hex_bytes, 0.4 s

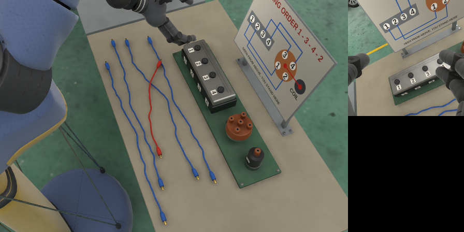R 38 849 882, 77 60 23, -2 38 -93, 110, tips 0 -70 177, 15 62 178, -15 62 178. Base. Camera 1251, -1 85 52, 100 1 0

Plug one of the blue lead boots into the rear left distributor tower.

7C094B89688D65AB3D7B780088B8028007447C28007447C2800800800
